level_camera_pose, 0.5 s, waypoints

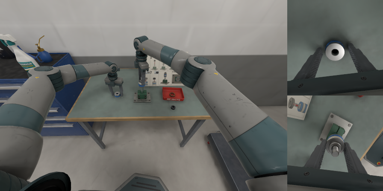R -12 458 594, 0 100 -1, 33 0 -94, 47. L -225 618 622, 0 100 0, 99 0 -15, 72. Base. Head 8 45. Camera 1412, 0 71 70, 100 0 0
R497615398500600499533500406047 L444654405500600500599500485072 B500500500 E500500

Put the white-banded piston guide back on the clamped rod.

R497616398500600499533500406067 L444654405500600500599500485037
